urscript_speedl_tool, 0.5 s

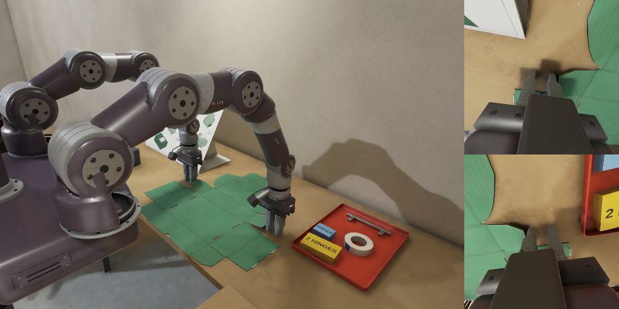R 140 581 740, 1 100 1, 69 0 -72, 24. L -149 582 1037, 0 100 0, 69 0 -72, 24. Base. Camera 1396, 1 41 91, 100 -2 0

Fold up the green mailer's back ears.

speedl(in_tool([-0.001, -0.061, -0.067, 0.00, 0.00, 0.00]), a=5) # right
rq_move(190) # right
speedl(in_tool([-0.001, 0.061, -0.068, 0.00, 0.00, 0.00]), a=5) # left
rq_move(190) # left
set_base([0.000, 0.000, 0.000])
